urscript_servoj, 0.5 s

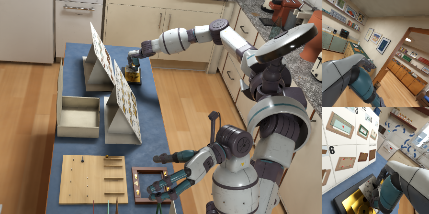R joints 99 72 -118 72 51 -47 85, 670 -811 71, 3 -7 -100, 54 -84 8, 8, tips 24 38 133, 26 78 135, 9 55 93. L joints 29 52 42 135 25 -104 91, 470 636 609, 90 3 -44, -2 -99 -11, 119, tips 21 14 152, 30 -130 154, 6 -130 154. Torso joints 551. Base. Camera 520 1418 1396, -3 -81 -58, -99 -7 15
servoj([1.7225, 1.2618, -2.0574, 1.2572, 0.8838, -0.8117, 1.4821]) # right
rq_move(239) # right
set_thumb([0.024, 0.038, 0.133]) # right
set_index([0.026, 0.078, 0.135]) # right
set_middle([0.009, 0.055, 0.093]) # right
servoj([0.5049, 0.9083, 0.7303, 2.3567, 0.4350, -1.8194, 1.5822]) # left
rq_move(0) # left
set_thumb([0.021, 0.014, 0.152]) # left
set_index([0.030, -0.130, 0.154]) # left
set_middle([0.006, -0.130, 0.154]) # left
set_torso([0.551])
set_base([0.000, 0.000, 0.0000])

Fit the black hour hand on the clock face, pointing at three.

servoj([1.7188, 1.2586, -2.0565, 1.2500, 0.8868, -0.8080, 1.4818]) # right
rq_move(254) # right
set_thumb([0.023, 0.040, 0.133]) # right
set_index([0.027, 0.069, 0.135]) # right
servoj([0.5049, 0.9085, 0.7295, 2.3562, 0.4345, -1.8191, 1.5825]) # left
set_base([0.000, 0.000, 0.0001])
